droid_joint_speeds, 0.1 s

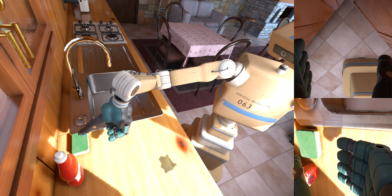R joints 47 63 70 46 -108 -145, 594 -630 247, 19 -18 -96, -69 68 -27, 83, tips 0 -111 172, 43 -2 174, 14 -2 174, -14 -2 174, -43 -2 174. L joints 50 14 65 16 -109 99, 653 242 23, 0 0 -100, 0 -100 0, 156, tips 0 97 180, 43 -93 183, 14 -93 183, -14 -93 183, -43 -93 183. Torso joints 376. Camera 842 -415 797, -67 -20 -71, -41 90 14

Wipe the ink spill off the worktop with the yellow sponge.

[0.00, 0.00, 0.00, 0.00, 0.00, 0.00, 0.47, 0.000, 0.000, 0.000, 0.000, 0.000, 0.000, 0.000, 0.000, 0.000, 0.000, 0.000, 0.000, 0.000, 0.000, 0.000, 0.00, 0.00, 0.00, 0.00, 0.00, 0.00, 0.00, 0.000, 0.000, 0.000, 0.000, 0.000, 0.000, 0.000, 0.000, 0.000, 0.000, 0.000, 0.000, 0.000, 0.000, 0.000, 0.000]
